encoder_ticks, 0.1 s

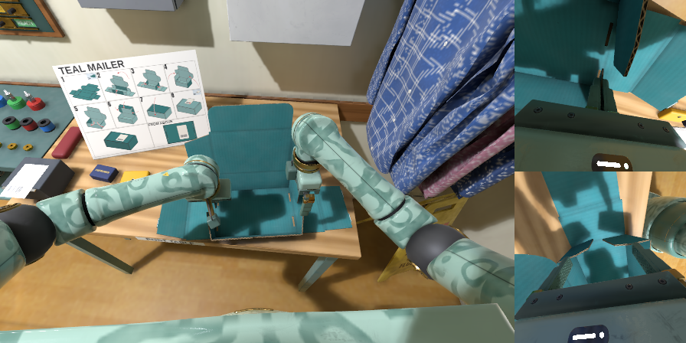R joints 34 16 -40 95 88 -141 7, 424 -134 911, -4 -1 -100, -100 -1 4, 109. L joints 49 26 -80 93 61 -90 96, 448 104 849, 29 0 -96, 0 100 0, 2. Torso joints 429. Base. Camera 109 -3 1456, 58 -3 -81, -5 -100 0
2431,2230,1588,3124,3048,444,2127,109,2610,2343,1136,3101,2742,1026,3139,2,429,0,0,2048

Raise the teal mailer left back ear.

2413,2224,1595,3104,2983,502,2053,109,2609,2337,1135,3084,2748,1036,3123,0,429,0,0,2048
